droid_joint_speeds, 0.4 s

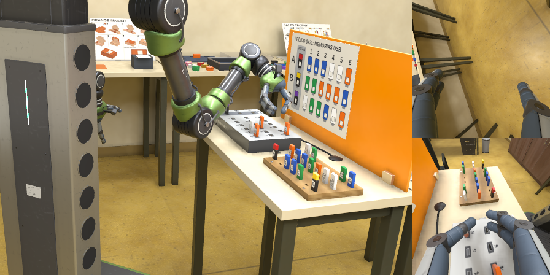R joints 16 20 107 119 105 -11, 413 -493 891, -68 -39 -62, -56 83 9, 17, tips 0 -18 145, 12 17 147, -12 17 146. L joints 0 -9 119 0 -104 0, 510 221 700, 72 0 -69, -69 0 -72, 126, tips 0 75 145, 12 -74 147, -12 -74 147. Torso joints 458. Base. Camera -1029 -807 1263, 89 34 -31, 38 -93 5

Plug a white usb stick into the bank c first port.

[0.51, -0.10, 0.11, 0.27, -0.31, -0.23, 0.86, 0.000, 0.000, 0.000, 0.000, 0.000, 0.000, 0.000, 0.000, 0.000, 0.00, 0.00, 0.00, 0.00, 0.00, 0.00, 0.00, 0.000, 0.000, 0.000, 0.000, 0.000, 0.000, 0.000, 0.000, 0.000, 0.000, 0.000, 0.000, 0.000]
